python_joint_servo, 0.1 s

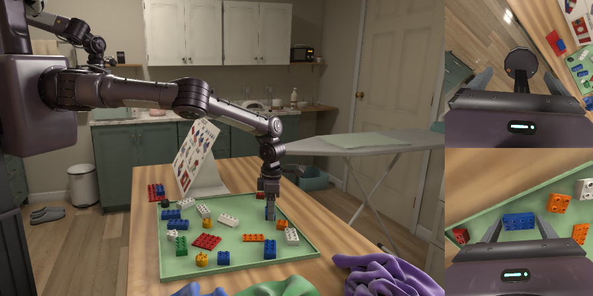R joints 83 68 -113 49 -65 17 -39, 430 -640 26, 0 0 -100, -91 -41 0, 74. L joints 163 19 -128 119 -48 55 -173, 370 66 370, 0 0 -100, 0 -100 0, 110. Torso joints 740. Base. Camera -440 -956 497, 84 48 -27, 49 -87 -1
right.servo_j([1.451, 1.190, -1.976, 0.850, -1.135, 0.296, -0.685])
right.gripper.move(0.074)
left.servo_j([2.847, 0.336, -2.232, 2.077, -0.844, 0.968, -3.013])
left.gripper.move(0.110)
torso.move(0.740)
base.move(0.000, 0.000, 0.000)

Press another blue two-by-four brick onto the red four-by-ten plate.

right.servo_j([1.449, 1.188, -1.976, 0.847, -1.136, 0.298, -0.685])
right.gripper.move(0.054)
left.servo_j([2.847, 0.335, -2.232, 2.076, -0.844, 0.968, -3.013])
